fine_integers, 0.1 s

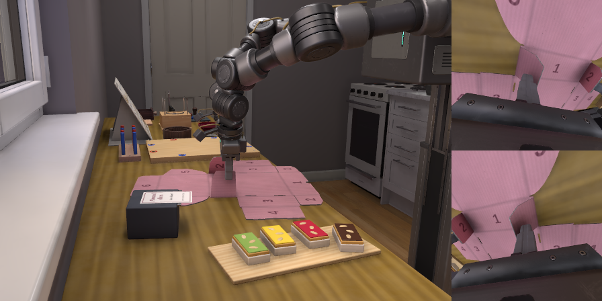R 598 -132 862, 1 23 -97, -4 -97 -23, 0. L 607 72 863, -1 -23 -97, -4 -97 23, 0. Camera 741 1196 1206, -11 -97 -23, -99 11 0
59824,-13240,86185,-29095,613,-58,0,60675,7196,86276,29079,-562,-76,0

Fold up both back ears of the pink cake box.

59941,-10659,83728,-28044,593,-63,5,60596,4597,83823,28115,-546,-79,15
